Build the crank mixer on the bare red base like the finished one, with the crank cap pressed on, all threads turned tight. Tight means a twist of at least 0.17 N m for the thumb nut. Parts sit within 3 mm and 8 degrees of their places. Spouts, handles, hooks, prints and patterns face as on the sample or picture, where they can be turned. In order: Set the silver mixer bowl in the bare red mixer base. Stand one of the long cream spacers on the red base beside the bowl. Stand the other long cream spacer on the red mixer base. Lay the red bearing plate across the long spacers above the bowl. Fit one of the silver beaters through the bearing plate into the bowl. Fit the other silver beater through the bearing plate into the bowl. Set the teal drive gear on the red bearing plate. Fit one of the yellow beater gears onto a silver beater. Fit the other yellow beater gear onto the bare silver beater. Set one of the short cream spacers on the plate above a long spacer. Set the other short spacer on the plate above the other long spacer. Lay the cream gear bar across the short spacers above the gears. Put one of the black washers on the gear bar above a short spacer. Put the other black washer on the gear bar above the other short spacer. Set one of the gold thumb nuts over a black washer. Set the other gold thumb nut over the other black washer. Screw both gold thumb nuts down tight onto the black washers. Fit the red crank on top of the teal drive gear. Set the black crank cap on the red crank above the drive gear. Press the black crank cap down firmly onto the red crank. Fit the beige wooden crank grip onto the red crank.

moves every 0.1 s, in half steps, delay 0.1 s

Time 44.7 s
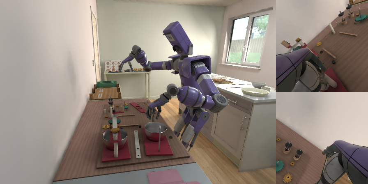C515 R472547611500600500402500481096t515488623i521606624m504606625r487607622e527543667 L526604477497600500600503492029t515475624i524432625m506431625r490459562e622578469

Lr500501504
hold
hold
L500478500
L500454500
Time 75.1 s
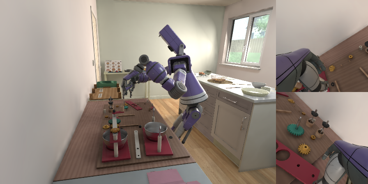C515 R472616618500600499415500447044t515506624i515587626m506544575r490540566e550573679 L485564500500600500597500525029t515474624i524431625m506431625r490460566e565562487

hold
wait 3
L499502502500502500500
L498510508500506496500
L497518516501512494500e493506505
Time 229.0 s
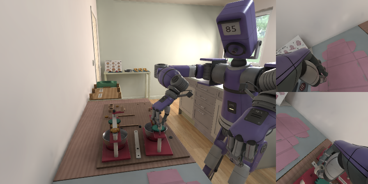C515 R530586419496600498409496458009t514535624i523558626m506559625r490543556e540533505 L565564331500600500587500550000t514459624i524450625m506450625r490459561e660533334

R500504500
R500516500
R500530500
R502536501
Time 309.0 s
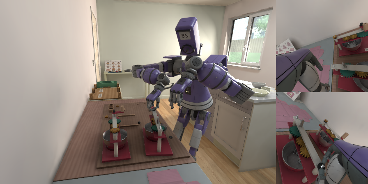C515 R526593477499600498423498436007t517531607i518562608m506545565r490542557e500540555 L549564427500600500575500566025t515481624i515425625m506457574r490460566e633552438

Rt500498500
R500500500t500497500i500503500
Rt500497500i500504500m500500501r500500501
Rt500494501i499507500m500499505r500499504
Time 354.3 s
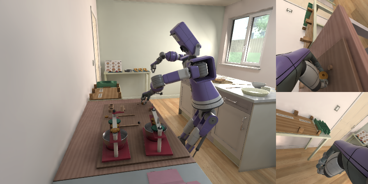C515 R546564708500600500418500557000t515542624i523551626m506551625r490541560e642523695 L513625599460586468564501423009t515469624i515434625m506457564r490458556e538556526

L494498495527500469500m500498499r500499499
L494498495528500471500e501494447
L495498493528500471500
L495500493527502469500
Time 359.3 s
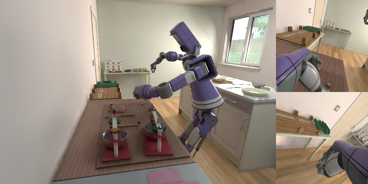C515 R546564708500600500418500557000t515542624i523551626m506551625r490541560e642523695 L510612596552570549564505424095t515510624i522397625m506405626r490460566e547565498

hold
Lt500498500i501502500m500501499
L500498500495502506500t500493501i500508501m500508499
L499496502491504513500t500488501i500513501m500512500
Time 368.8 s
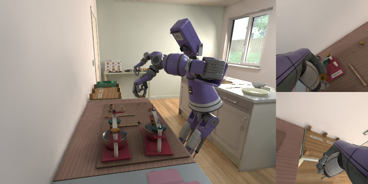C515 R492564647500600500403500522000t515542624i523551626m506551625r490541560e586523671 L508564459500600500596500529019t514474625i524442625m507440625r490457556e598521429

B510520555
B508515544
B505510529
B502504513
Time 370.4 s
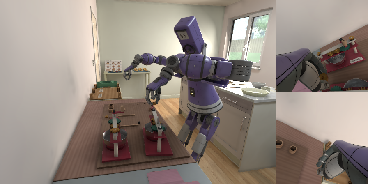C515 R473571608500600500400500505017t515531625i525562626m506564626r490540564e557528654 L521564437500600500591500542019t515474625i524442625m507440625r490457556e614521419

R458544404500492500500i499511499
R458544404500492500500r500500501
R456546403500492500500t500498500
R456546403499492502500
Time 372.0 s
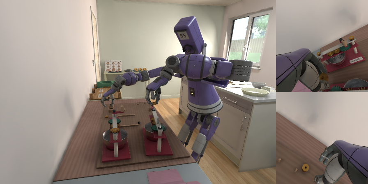C515 R439608530501600500401501483038t515520624i524573625m506573625r490540566e514558590 L521564437500600500591500542019t515474625i524442625m507440625r490457556e614521419

R487548476
R495532496
Lt502486497
hold
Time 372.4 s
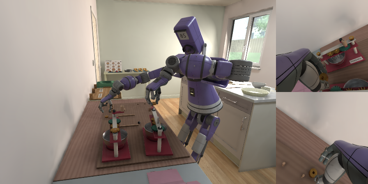C515 R438615527500600500402500482038t515520624i524573625m506573625r490540566e515560585 L521564438500600500591500542019t515474625i524442625m507440625r490457556e614521419

hold
hold
hold
R501500503
hold
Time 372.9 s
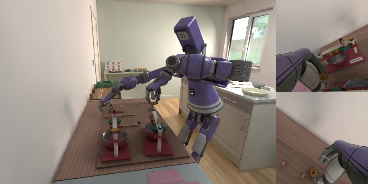C515 R438615527500600500402500482038t515520624i524573625m506573625r490540566e515560585 L521564437500600500591500542019t515474625i524442625m507440625r490457556e614521419

hold
hold
R501520498
R502538496
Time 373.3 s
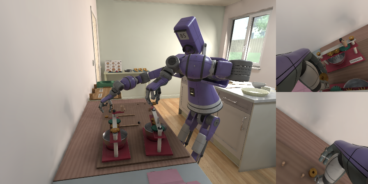C515 R438616527500600499402500482038t515520624i524573625m506573625r490540566e515560585 L521564437500600500591500542019t515474625i524442625m507440625r490457556e614521419

R502544496503500499500
R501536498
R501530498
R500528500
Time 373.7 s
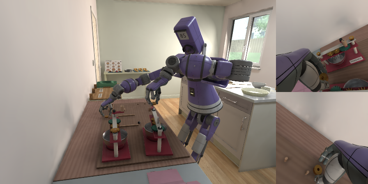C515 R438624526500600501402500482038t515520624i524573625m506573625r490540566e516564582 L521564437500600500591500542019t515474625i524442625m507440625r490457556e614521419

R499516502
hold
hold
Rt500503500i500498500m500497500
Rt500505500i500496500m500495500
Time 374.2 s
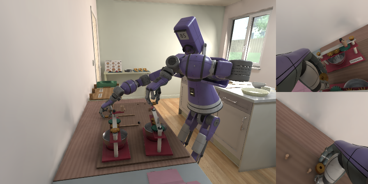C515 R438626526500600501402500482038t515520624i524573625m506573625r490540566e516564582 L521564437500600500591500542019t515474625i524442625m507440625r490457556e614521419

Rt500505500i500496500m500495500
Rt500504500i500496500m500495500
Rt500504500i500496500m500495500
Rt500504500i500496500m500495500
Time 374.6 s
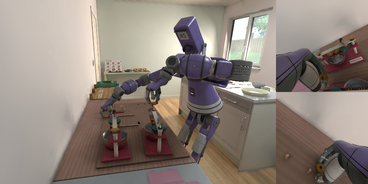C515 R438626526500600501402500482027t515526624i524568625m506567625r490540566e516564582 L521564437500600500591500542019t515474625i524442625m507440625r490457556e614521419

Rt500504500i500496500m500495500
Rt500499500i500496500m500499500
Ri500495500m500501500
Rt500505499i500499500m500497499
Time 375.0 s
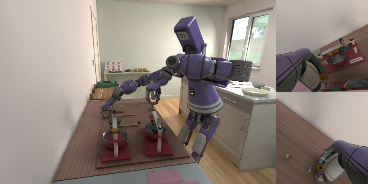C515 R438626526500600501402500482022t515527625i524565625m506563626r490540566e516564582 L521564437500600500591500542019t515474625i524442625m507440625r490457556e614521419

Rt501513497i499498499m500494498r500500498
Rt501512497i499499499m500495498r500500497
Rt501511497i499497498r500500497
Ri499495499m500495498r500500497
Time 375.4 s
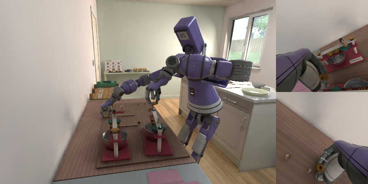C515 R438626526500600501402500482020t515529624i524565625m506563625r490540564e516564582 L521564437500600500591500542019t515474625i524442625m507440625r490457556e614521419

Rr500500497
Rr500500497
Rt500509498r500500497
R500496500 L501500498500498500500
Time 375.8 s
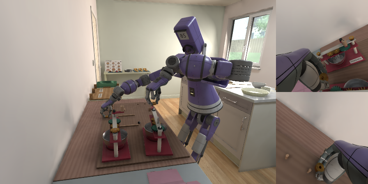C515 R438626526500600501402500482019t515530624i523565626m507562625r490540560e516564582 L521564437500600500591500542019t515474625i524442625m507440625r490457556e614521419

R500476500r500501498 L504504493500492500500
R500452500 L504508487500482500500
R500428500 L508512479498472499500
R500414500i500494498r500501498e488462521 L509514473498466499500
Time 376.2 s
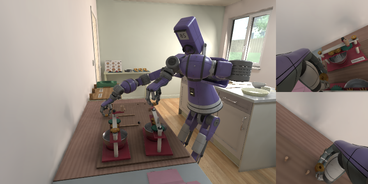C515 R438621526500600501402500482019t515529624i523565626m507562625r490541558e516563583 L522565436500600500588500547019t515474625i524442625m507440625r490457556e614521419

R508406502e489458528 L511516470498464499500
R519408507500498500500 L511518470498462499500
R539410510500494500500 L512518470496462498500
R556412517500488500500t501511497m499495498r500501500 L512516470496462498500
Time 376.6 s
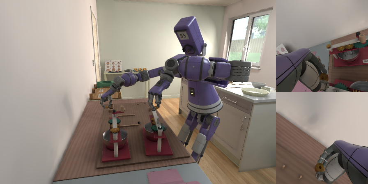C515 R441601527500600500402500481019t515529624i524564625m507562625r490542556e513554592 L524569429501600499571500570019t515474625i524442625m507440625r490457556e612522420

R568416520498484499500t501512497i499494498 L511514470498464499500
R575420524499484497500t501514496i498493498m500494498 L510516471498464499500
R577422525499484497500m500494498e510468561 L511518474498464499500e482498505
R580420524501484498500t501514496i499492498e512464557 L510522476498464499500e481498506
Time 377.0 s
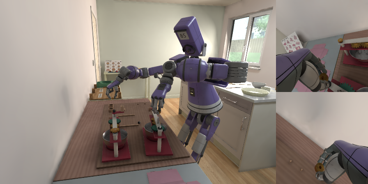C515 R455584531499600500404499471018t515530624i524564625m506561625r490543556e515549606 L526572423502600498551500586019t515474625i524442625m507440625r490457556e609522420

R578422523501484498500 L508528479498472499500
R576424522501484498500 L506540483498480499500
R562438519501486498500 L503546488
R545456513499490497500 L501544494
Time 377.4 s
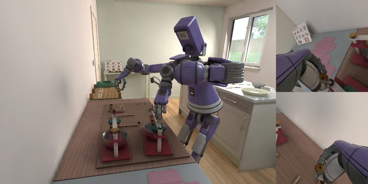C515 R469570536499600500407499462018t515530624i524564625m506561625r490543556e517544613 L528578420503600498535501594019t515474625i524442625m507440625r490457556e607524420

R523476507 L501528498500500500500
Rt501512497i498493498m500495498
Rt501509498i499494499m500496499
hold
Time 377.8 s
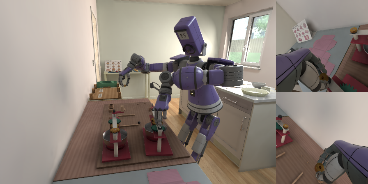C515 R475564538500600500409500458018t515530624i524564625m506561625r490543556e518542616 L528584419503600498534501594019t515474625i524442625m507440625r490457556e607526420

Ri499494498
L500500500
L500500500499500502500
L501502498498500504500
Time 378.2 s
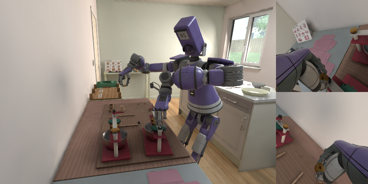C515 R475564538500600500409500458018t515529624i524564625m506561625r490543556e518542616 L528583419503600498534501594019t515474625i524442625m507440625r490457556e607526420

L501502498498500504500
L503504499498500504500
L500504500
L500508500
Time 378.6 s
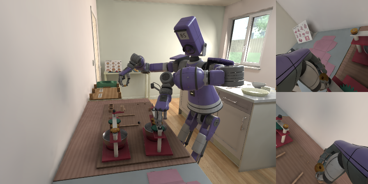C515 R475564538500600500409500458018t515529624i524564625m506561625r490543556e518542616 L528584419500600496534503594019t515474625i524442625m507440625r490457556e608527420

L500510500
hold
hold
hold
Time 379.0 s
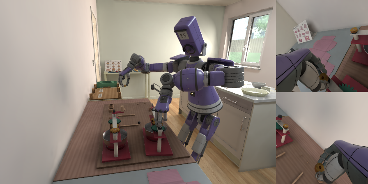C515 R475564538500600500409500458018t515529624i524564625m506561625r490543556e518542616 L528585419500600496534503594019t515474625i524442625m507440625r490457556e608527420

L500504500
L500508500502500501500
L501508498
hold
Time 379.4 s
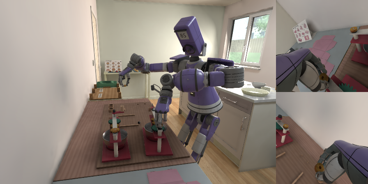C515 R475564538500600500409500458018t515529624i524564625m506561625r490543556e518542616 L528587419500600497534503594019t515474625i524442625m507440625r490457556e608528420

L500500500
hold
hold
Re501480507
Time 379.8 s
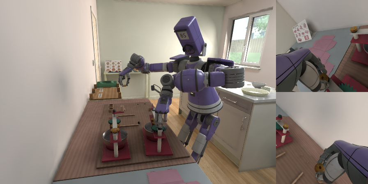C515 R475564538500600500409500458018t515529624i524564625m506561625r490543556e518542616 L528587419500600497534503594019t515474625i524442625m507440625r490457556e608528420

Re504462515
Re504452515
Re505454513
Re505456512 Lt500485496m499507497
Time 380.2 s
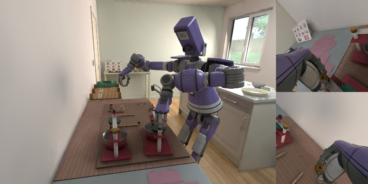C515 R475564538500600500409500458018t515529624i524564625m506561625r490543556e519534619 L528587419500600497534503594019t515474625i524442625m507440625r490457556e608528420

Re505460507 Lt500486497m499506498
Re506458505 Lm499507498
Re508456506 Lt501484496i499507497m499508497
Lt501483495i499508497
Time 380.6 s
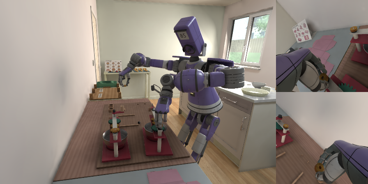C515 R474564538500600500409500458018t515529624i524564625m506561625r490543556e520525620 L528587419500600497534503594018t515474625i524443625m506440626r490457556e608528420

Lt501482495m500508496
Rt500510498m500496498
hold
Lt501484496i498506498
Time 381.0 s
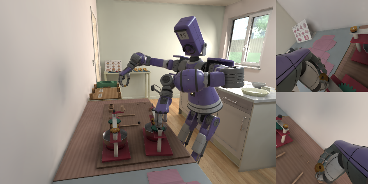C515 R475564538500600500409500458018t515529625i524564625m506561625r490543556e520524620 L528587419500600497534503594018t515474625i525443625m506440625r490457556e608528420

R501500498500498500500 Lt501483495i498507497m500509496
R509500491500490500500
R516502481500480500500
R523504471499468502500 Lt501482496i498507498
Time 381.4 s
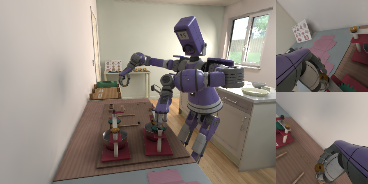C515 R476564536500600500412500452018t515529625i524564625m506561625r490543556e520524620 L528587419500600497534503594018t515474625i524443625m506440625r490457556e608528420

R528506467499462502500
R531506464500458500500
R532506462498460499500
R532506462498460499500
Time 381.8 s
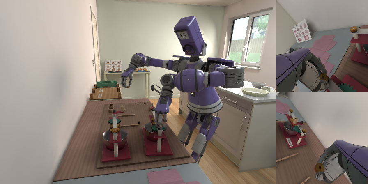C515 R482566529500600499429499430018t515529625i524564625m506561625r490543556e519526619 L528587419500600497534503594018t515474625i524443625m506440625r490457556e608528420

R532506462498458499500e493500488
R529506463500460500500e492498485 Le497494501
R529506463500460500500e491502482
R531504464500460500500 Lt501487497i499506498m499507497
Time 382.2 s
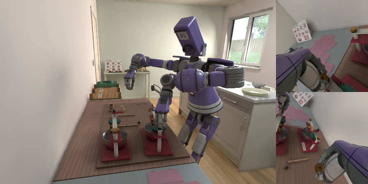C515 R488567521500600499452499412018t515529625i524564625m506561625r490543556e518526615 L528587419500600497534503594018t515474625i524443625m506440626r490457556e608527420

R531506464498458499500 Lt501485497
R531506464498460499500 Lt501484496i499507497m499508496
R529508463498460499500 Lt501482495m500509496
R530506461499460502500
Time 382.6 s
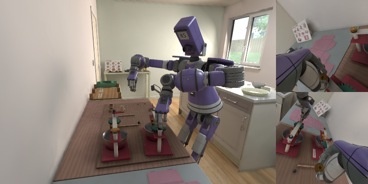C515 R495568514501600499480499402018t515529625i524564625m506561625r490543556e515528610 L528587419500600497534503594018t515474625i524443625m505440625r490457556e608527420

R531506464499460502500
R531506464498460499500
R529506463498458499500
R529506463500458500500e488506456
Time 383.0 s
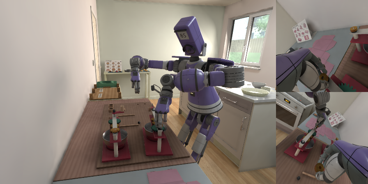C515 R501570506501600498509498400018t515529625i524564625m506561625r490543556e513531602 L528587419500600497534503594018t515474625i524443625m506440625r490457556e608527420

R531504464500460500500e489504454
R531506464500460500500t500511497e491506451
R532506462498460499500 Lt501485496i498506498m500508496
R529506463500460500500t500512497 Lt501483496i498507498m500509496
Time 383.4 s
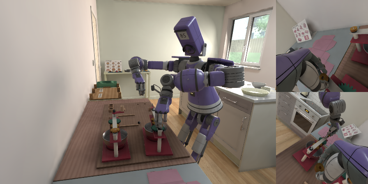C515 R507571498501600498537497407018t515529624i524564625m506561625r490543556e511532592 L528587419500600497534503594018t515474625i524443625m506440625r490457556e608527420

R529508463500460500500
R530506461499460502500i499494498m499495498 Lt501485497m499508497
R532506462499458502500t501513496i499493498 Lt500486497i499506498m499507497
R531506464500460500500t501514496m500494498 Li499505498
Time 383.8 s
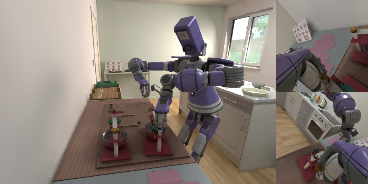C515 R514572491501600498562498421018t514529624i524564625m506561625r490543556e510535580 L528587419500600497534503594018t514474625i524443625m506440626r490457556e608527420

R531506464498458499500 Lt501486497
R531506464500460500500i499492498e508500435 Lt501485497i499506498
R532506462500460500500e511498432 Lt501486497i499505498
R529506463499460502500e515500429
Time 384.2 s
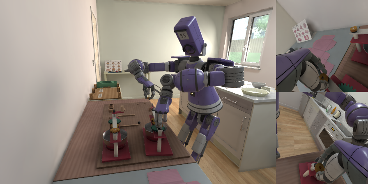C515 R520573484502600498582497442018t514530624i524564625m506561625r490543556e512535566 L528587419500600497534503594018t514474625i524443625m506440626r490457556e608527420

R528510465499460502500e518504431
R523520471500466500500e519508443 Li498506498
R520532478500474500500e516514454 Lt501484496m500508496
R512542486500486500500e510520476 Lt501487497m500507497
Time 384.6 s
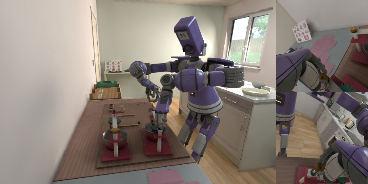C515 R525576478503600498593497462018t514530624i524564625m506561625r490543556e515536556 L528587419500600497534503594018t515474625i524443625m506440626r490457556e608527420

R505546494e504522491 Lt501485496m500508496
R501532498 Lt500487497m500507497
R500512500 Li499506498
Lt501485497
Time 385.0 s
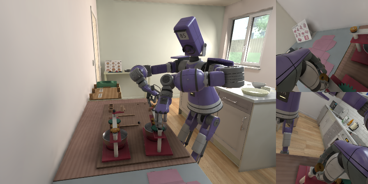C515 R526584476503600498594497466018t514530624i524564625m506561625r490543556e516540553 L528587419500600497534503594018t514474625i524443625m506440626r490457556e608527420

Rt502514496 Lt501483496i499507498m500508496
R500498500499500502500 Lt501482495i499508497m500509495
R504498497500500504500
R506498496498500508500 Lt500487497i499505498m500507497
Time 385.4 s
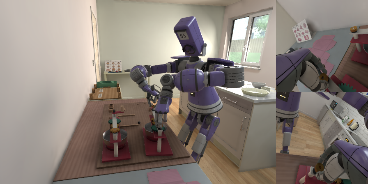C515 R526584476501600498594498466018t515530624i524564625m506561625r490543556e516540553 L528587419500600497534503594018t514474625i525443625m506440625r490457556e608527420

R506498496 Lt501485497i498505498m499508497
Lt501487497m499507497
Lt501485496i498506498m499508496
Lt501484496i499507498m500509496
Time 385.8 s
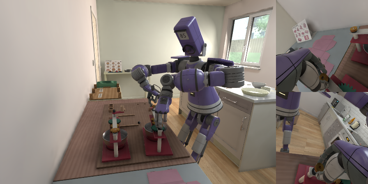C515 R527584476499600497594500466018t515530624i524564625m506561625r490543556e516540553 L528587419500600497534503594018t514474625i524443625m505440625r490457556e608527420

R500500500 Lt501487497i499506498m500507497
R499504497 Lt501485497m500508497
R497508496501500498500 Lt501487497m500507497
R499510497 Lt501485497m500508497
